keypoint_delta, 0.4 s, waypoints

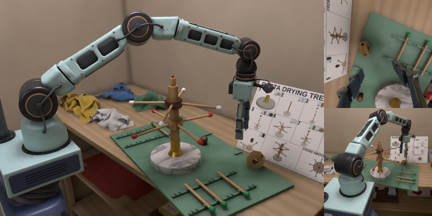R 256 517 1037, -1 100 1, -42 0 -91, 78. Base. Camera 700, -2 38 93, 100 5 0

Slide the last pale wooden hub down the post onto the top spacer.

R512522467528497495442498572 B500500500
